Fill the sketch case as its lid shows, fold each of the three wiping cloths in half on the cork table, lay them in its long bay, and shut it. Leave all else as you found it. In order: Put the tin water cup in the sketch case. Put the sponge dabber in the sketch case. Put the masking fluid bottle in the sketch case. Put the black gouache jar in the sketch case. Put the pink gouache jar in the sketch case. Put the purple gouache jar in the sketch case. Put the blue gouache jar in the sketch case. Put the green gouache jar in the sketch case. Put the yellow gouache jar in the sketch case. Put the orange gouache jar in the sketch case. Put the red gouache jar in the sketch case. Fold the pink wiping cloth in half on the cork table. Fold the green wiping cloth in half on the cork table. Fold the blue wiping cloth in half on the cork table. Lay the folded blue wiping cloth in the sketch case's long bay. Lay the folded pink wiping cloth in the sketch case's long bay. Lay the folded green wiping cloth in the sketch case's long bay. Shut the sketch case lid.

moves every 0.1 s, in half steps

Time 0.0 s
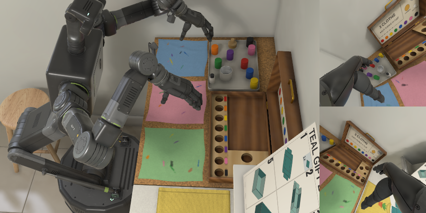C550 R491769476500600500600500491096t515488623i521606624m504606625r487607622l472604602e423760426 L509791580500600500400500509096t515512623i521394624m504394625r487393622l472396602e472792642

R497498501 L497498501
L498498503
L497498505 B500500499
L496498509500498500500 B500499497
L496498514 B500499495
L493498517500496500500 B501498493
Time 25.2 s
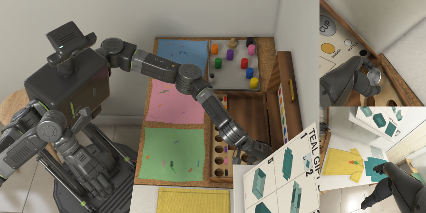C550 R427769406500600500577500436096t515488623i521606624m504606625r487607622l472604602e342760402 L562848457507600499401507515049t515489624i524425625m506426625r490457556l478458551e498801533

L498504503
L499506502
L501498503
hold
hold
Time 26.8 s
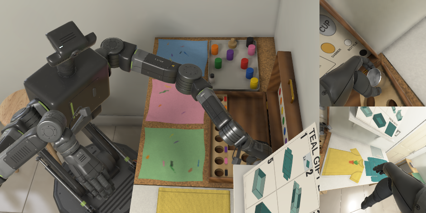C550 R427769406500600500577500436096t515488623i521606624m504606625r487607622l472604602e342760402 L562848457507600499401507515056t514493624i524422625m506424625r490457556l478458551e499801533

Lt500498500i500495500m500488500r500501504l501502505
Lt500496500i500495500m501490500r500502507l500501504
Li500495500m501492500l501502506
L501500503i500495500m501492501r500501504
L499498504i500495500r500500502l501501504
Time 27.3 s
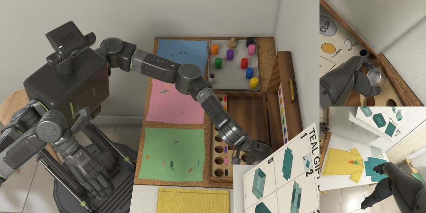C550 R427769406500600500577500436096t515488623i521606624m504606625r487607622l472604602e343760402 L562848457507600499401507515058t515491624i523418625m506417624r490460564l479461557e498801533

L498498503i501495500r500500502l500500502
L498496503i501495500
L498494503
L499488504m500495501
L499478504i500501500m500498501
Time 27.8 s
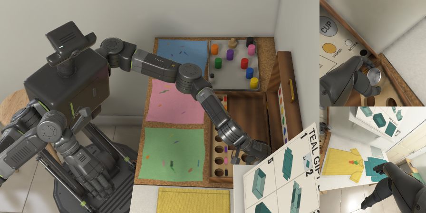C550 R427769406500600500577501436096t515488623i521606624m504606625r487607622l472604602e343760402 L561847457507600499401507515063t515491624i524413625m507412625r490460566l479461559e499801533

L498468503i500503500m500500501
L498460503m500504500
L498458503m500505499
L499464502
L497472501
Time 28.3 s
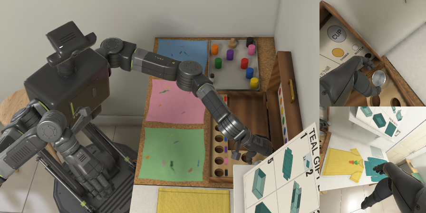C550 R427769406500600500577500436096t515488623i521606624m504606625r487607622l472604602e343760402 L561839457507600499401507515060t515491624i524416625m507415625r490460566l479461559e499798534

hold
hold
hold
L493492510499502502500t500498500i500503500m500503500
L484486518t500492500i500509500m500508500
